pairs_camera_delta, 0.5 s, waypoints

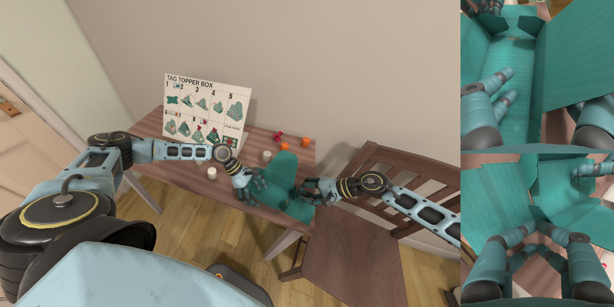R 274 148 593, -58 28 77, -46 -89 -2, 0, tips 19 -6 130, 19 7 130, -19 5 130, -19 -8 130. L 105 159 583, 63 73 27, -52 65 -56, 60, tips 19 38 131, 19 -38 131, -19 -38 131, -19 38 131. Base. Head 27 48. Camera 568, 0 -67 -74

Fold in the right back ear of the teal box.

R: position x=-40 y=-14 z=+13 rotation rx=-2.0 ry=+1.9 rz=+11.8 grip=+1 thumb thumb_x=+0 thumb_y=+2 thumb_z=-1 index index_x=+0 index_y=-3 index_z=-2 middle middle_x=+0 middle_y=-3 middle_z=-1 ring ring_x=+0 ring_y=+2 ring_z=-1 | L: position x=+1 y=+3 z=+6 rotation rx=-1.1 ry=-0.5 rz=+0.4 thumb thumb_x=+0 thumb_y=+0 thumb_z=+0 index index_x=+0 index_y=+0 index_z=+0 middle middle_x=+0 middle_y=-14 middle_z=-1 ring ring_x=+0 ring_y=+0 ring_z=+0
